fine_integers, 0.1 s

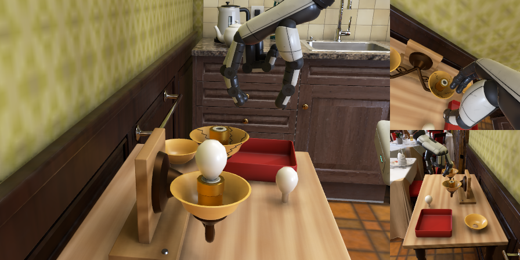R 450 383 225, 0 -2 -100, 100 -3 0, 54, tips 21 29 177, 34 104 178, 9 104 179, -14 57 94, -30 55 85. Camera 332 1119 413, 30 -90 -33, -95 -32 1
44951,38274,22532,22450,21795,-135,5397,2091,2887,17683,3381,10402,17836,882,10426,17854,-1391,5717,9357,-3004,5547,8478

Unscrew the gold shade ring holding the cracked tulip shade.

50021,40152,21941,19772,24334,20,5392,2098,2901,17684,3375,10452,17831,880,10434,17851,-1402,5705,9293,-3046,5524,8496
